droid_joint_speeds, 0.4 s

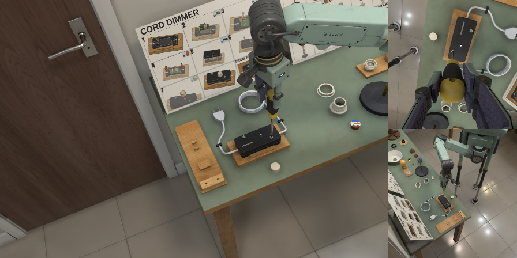R joints 86 112 -70 104 -65 106 -34, 599 -224 238, -4 -5 -100, 84 -54 -1, 31. Torso joints 583. Base. Camera 437 365 966, 35 -48 -80, -91 -40 -15

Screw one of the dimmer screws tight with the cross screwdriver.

[0.00, 0.01, -0.07, -0.11, 0.10, -0.01, 1.98, 1.00, 0.004, 0.000, 0.000, 0.000]
